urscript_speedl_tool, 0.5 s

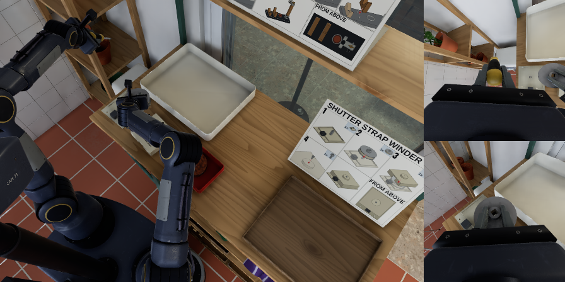R -308 1011 746, -11 60 79, 99 -1 14, 27. L -419 790 839, 5 71 70, 62 53 -58, 28. Base. Camera 1157, 0 88 47, 100 0 0

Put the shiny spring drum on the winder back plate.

speedl(in_tool([0.025, -0.112, 0.116, 0.19, -0.01, -0.14]), a=5) # right
rq_move(255) # right
speedl(in_tool([0.000, 0.000, 0.000, 0.00, 0.00, 0.00]), a=5) # left
rq_move(255) # left
set_base([0.000, 0.000, 0.000])
